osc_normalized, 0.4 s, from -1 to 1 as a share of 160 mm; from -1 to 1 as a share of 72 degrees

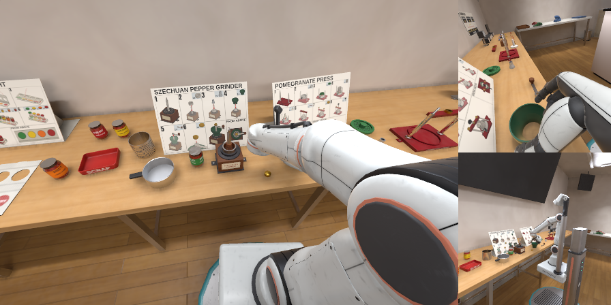R 506 -147 893, 61 -27 -75, -40 -91 0, 71, tips 22 3 177, 22 129 178, 9 62 106, -14 58 94, -30 56 85. Base. Head -1 48. Camera 19 155 1426, 67 -1 -74, -2 -100 0

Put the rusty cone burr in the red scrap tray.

[-0.148, 0.450, 0.222, -0.003, 0.002, 0.079, 0.29, 0.001, 0.079, 0.000, 0.000, -0.084, 0.000, 0.000, 0.000, 0.000, 0.000, 0.000, 0.000, 0.000, 0.000, 0.000, 0.000, 0.000, 0.000, 0.000, 0.000]
